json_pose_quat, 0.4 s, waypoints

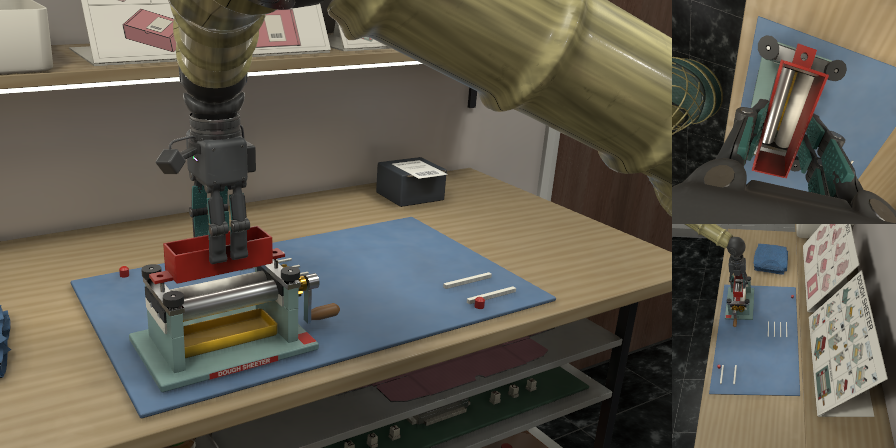R 527 -701 173, 0 0 -100, 23 -97 0, 47. Base. Camera 653 220 562, -28 -89 -37, -96 29 3
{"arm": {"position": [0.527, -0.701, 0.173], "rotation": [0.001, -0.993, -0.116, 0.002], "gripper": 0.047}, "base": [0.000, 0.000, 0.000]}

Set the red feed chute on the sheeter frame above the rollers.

{"arm": {"position": [0.525, -0.702, 0.173], "rotation": [-0.001, -0.993, -0.116, -0.001], "gripper": 0.043}}
